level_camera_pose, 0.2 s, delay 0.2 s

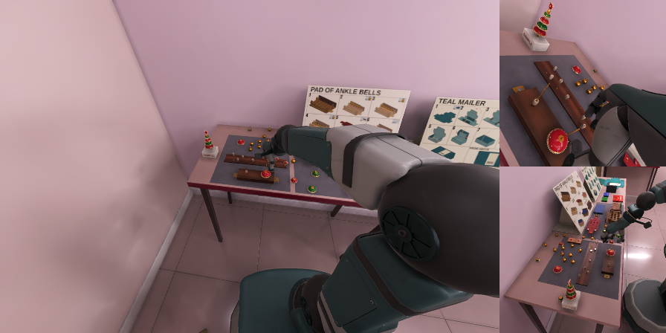R 73 484 493, -1 100 1, -17 -1 98, 27, tips 16 18 107, 16 75 107, 6 44 74. Base. Camera 579, 0 71 70, 100 0 0
R518621373499600501483499598027t500500500i500500500m500500500 B500500500

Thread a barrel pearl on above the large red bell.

R521616383486599506504495600009t501512500i502488500
